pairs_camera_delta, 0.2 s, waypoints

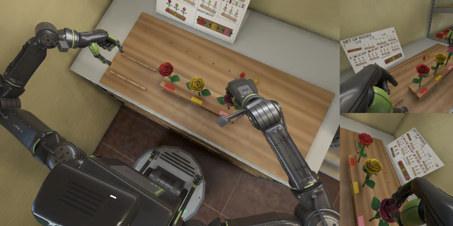R 219 -54 805, 11 18 98, -27 -94 20, 7, tips 13 37 124, 25 58 126, 6 59 125, -11 43 56, -22 42 51. L -202 -209 848, 51 51 69, -72 70 2, 31, tips 15 -15 125, 15 -79 126, 6 -44 74, -10 -40 66, -22 -39 59. Base. Camera 1017, -14 -21 -97

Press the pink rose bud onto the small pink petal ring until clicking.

R: position x=+2 y=+2 z=+3 rotation rx=-1.4 ry=+0.1 rz=+0.1 grip=-7 thumb thumb_x=+3 thumb_y=+15 thumb_z=-6 index index_x=-3 index_y=-10 index_z=-4 middle middle_x=-1 middle_y=-8 middle_z=-4 ring ring_x=+0 ring_y=+0 ring_z=+0 little little_x=+1 little_y=-1 little_z=+2 | L: position x=+1 y=-1 z=+0 rotation rx=+0.0 ry=-0.2 rz=+0.3 thumb thumb_x=+0 thumb_y=+0 thumb_z=+0 index index_x=+0 index_y=+0 index_z=+0 middle middle_x=+0 middle_y=+0 middle_z=+0 ring ring_x=+0 ring_y=+0 ring_z=+0 little little_x=+0 little_y=+0 little_z=+0 | base forward=+0 left=+0 turn_left=+0.0
